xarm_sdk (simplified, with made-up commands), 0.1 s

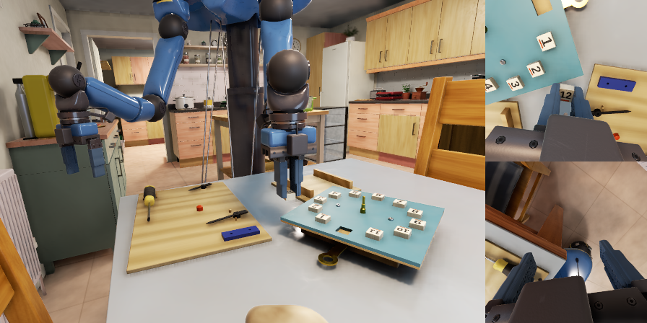R 590 -148 102, 0 0 -100, 0 -100 0, 94. L 529 378 86, 0 1 -100, 66 -75 0, 20. Base. Camera 1005 506 267, -88 -42 -24, -42 91 -5
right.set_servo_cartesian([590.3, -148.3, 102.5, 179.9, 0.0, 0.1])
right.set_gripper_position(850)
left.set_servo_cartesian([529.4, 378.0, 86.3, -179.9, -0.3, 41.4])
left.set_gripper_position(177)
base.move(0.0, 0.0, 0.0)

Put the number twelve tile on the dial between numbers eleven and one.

right.set_servo_cartesian([590.3, -148.1, 102.5, 179.9, 0.0, 0.1])
left.set_servo_cartesian([536.8, 395.2, 86.9, -179.9, -0.3, 31.9])
left.set_gripper_position(0)
base.move(-0.1, 0.0, 0.0)
